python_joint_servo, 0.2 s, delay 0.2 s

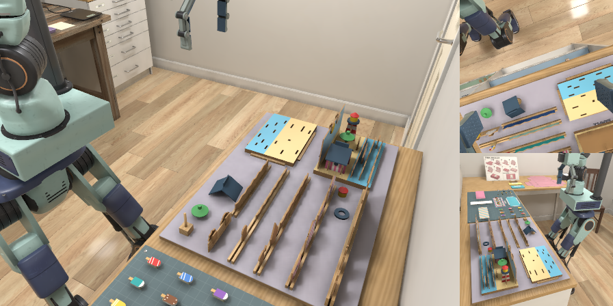R joints -43 7 11 100 -1 73 54, 285 336 352, 0 0 -100, 0 100 0, 138. Torso joints 374. Base. Camera 802 -373 662, -42 68 -60, 85 53 1
arm.servo_j([-0.742, 0.124, 0.198, 1.747, -0.026, 1.273, 0.946])
arm.gripper.move(0.138)
torso.move(0.374)
base.move(0.000, 0.000, 0.000)

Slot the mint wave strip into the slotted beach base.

arm.servo_j([-0.742, 0.125, 0.198, 1.746, -0.026, 1.273, 0.946])
base.move(0.021, 0.064, 0.038)
